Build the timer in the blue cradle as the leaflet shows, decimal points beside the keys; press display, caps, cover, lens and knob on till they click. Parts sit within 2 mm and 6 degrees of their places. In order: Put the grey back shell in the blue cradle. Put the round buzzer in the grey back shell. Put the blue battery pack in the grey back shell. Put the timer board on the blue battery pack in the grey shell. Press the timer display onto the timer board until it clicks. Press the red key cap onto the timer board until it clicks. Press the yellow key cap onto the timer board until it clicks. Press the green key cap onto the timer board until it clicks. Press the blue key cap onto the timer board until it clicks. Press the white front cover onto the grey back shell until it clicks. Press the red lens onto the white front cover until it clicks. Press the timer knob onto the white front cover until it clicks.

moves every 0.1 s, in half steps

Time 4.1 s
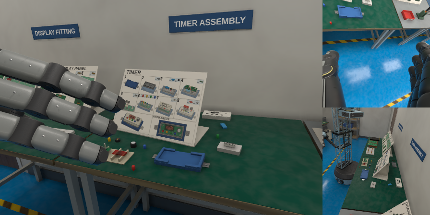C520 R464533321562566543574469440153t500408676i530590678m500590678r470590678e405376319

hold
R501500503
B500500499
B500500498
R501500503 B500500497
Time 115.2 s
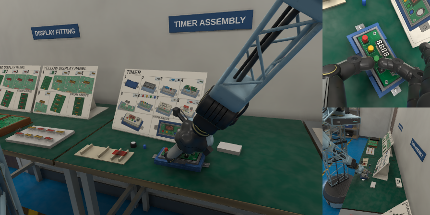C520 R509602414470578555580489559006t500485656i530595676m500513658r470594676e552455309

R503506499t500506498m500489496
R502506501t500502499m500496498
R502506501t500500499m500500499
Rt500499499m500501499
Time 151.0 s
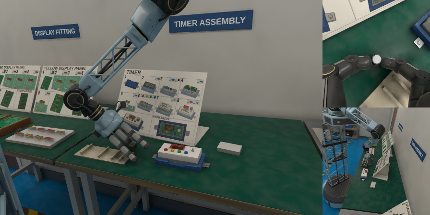C520 R465608446561578513539485409017t500479658i530625657m500519661r470625657e506474443

Rt500500498i500495504m500496497r500497502
Ri500493506r500494505
Rt500502499i500493506m500496499r500493506
Ri500492506r500492506
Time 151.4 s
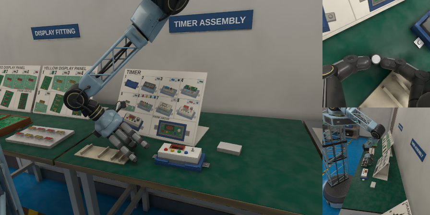C520 R465608446561578513539485409017t500478657i530619662m500518660r470620661e506474443

Ri500492506r500492506
Ri500492506r500494505
R501498498t500503499i500493504m500496498r500494504
R504482498t500506497i500495503m500492496r500496503
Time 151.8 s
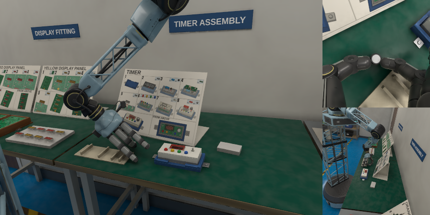C520 R465608446561578513539485409017t500478658i530609669m500518660r470611668e506474443

R510462495i500495503m500491495
R531450484500504500500t500507497i500492504m500489495r500496503e540464485
R554448470501508498500i500492504r500496502
R573458458500510500500i500493504r500498501
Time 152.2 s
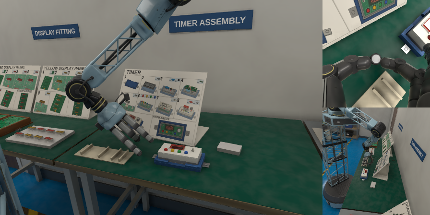C520 R471599442562578512537485408017t500478658i530601673m500518660r470606671e514466440

R581470453500512500500i500495503r500499500
R586478452500512500500i500496502r500496502
R586482452500512500500
R587486450500512500500r500494503
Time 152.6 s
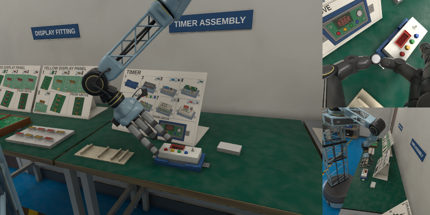C520 R489593432562578507529485405016t500478658i530595676m500518660r470603673e528457430

R586486452499512497500
R584488451498512499500i500499500r500496502
R586488452500512500500r500496502
R583490453500512500500
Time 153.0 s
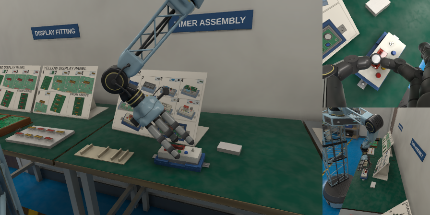C520 R507591422562578501520485403016t500478658i530594676m500518660r470598675e539448418

R576494457500512500500
R554504470500508500500
R532514482500504500500
R514512492
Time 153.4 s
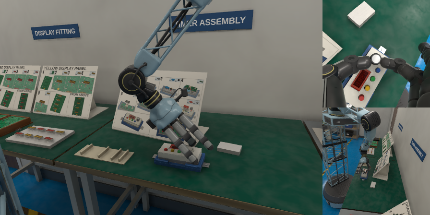C520 R519591415562578498515486402016t500478658i530594676m500518660r470596676e545444410

hold
hold
hold
R498502499
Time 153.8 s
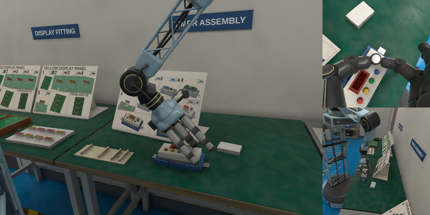C520 R520592414562578498514486402016t500478658i530594676m500518660r470596676e545444409

R498506496
R498510496
R497512498
R498512499
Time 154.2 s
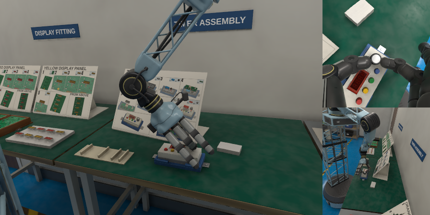C520 R519594414562578498514485402016t500478658i530594676m500518660r470596676e545446409

R500510500
R500508500
hold
hold
hold
